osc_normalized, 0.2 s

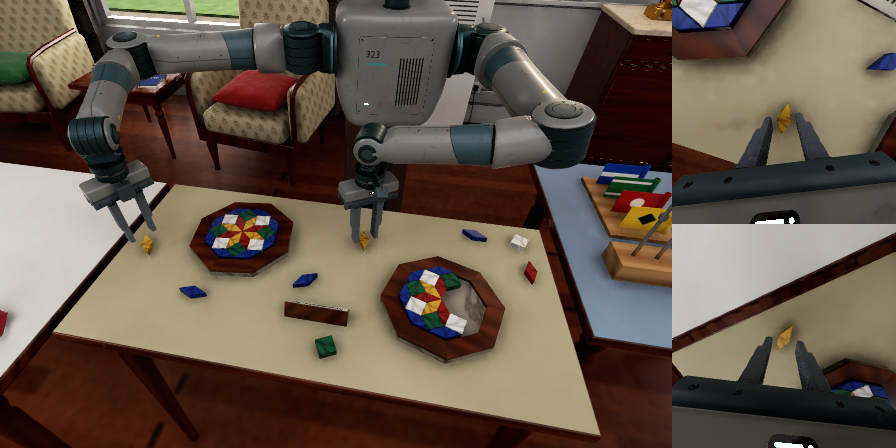R 462 -621 58, 0 0 -100, -74 67 0, 41. L 438 -76 32, 0 0 -100, 36 -93 0, 40. Base. Camera 1112 -145 695, -73 0 -68, -1 100 1

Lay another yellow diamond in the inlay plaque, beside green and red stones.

[0.000, 0.000, 0.000, 0.000, 0.000, 0.000, 0.36, -0.004, 0.002, -0.014, 0.000, 0.000, 0.000, 0.37, 0.000, 0.000, 0.000]
